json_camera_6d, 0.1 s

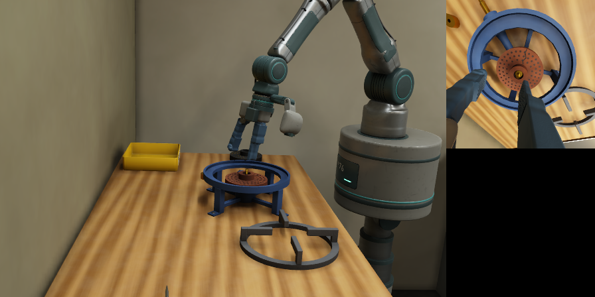R 79 20 1383, -20 97 15, 72 25 -65, 61. Camera 522, 4 -96 -26
{"arm": {"position": [0.079, 0.020, 1.383], "rotation": [0.669, 0.024, 0.743, 0.715, 0.253, -0.652], "gripper": 0.061}}

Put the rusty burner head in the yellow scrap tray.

{"arm": {"position": [0.083, 0.040, 1.371], "rotation": [0.776, 0.082, 0.626, 0.596, 0.234, -0.769], "gripper": 0.061}}
